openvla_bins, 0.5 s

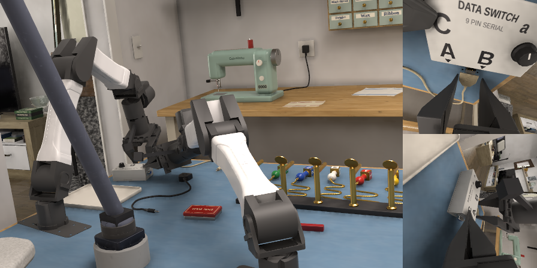R -153 88 1489, -57 28 77, -34 -94 9, 0. L -174 90 1596, 19 85 50, -96 5 28, 42. Camera 437, -10 -97 -22

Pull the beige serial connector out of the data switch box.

128 128 128 128 128 128 0 129 129 126 119 124 139 72
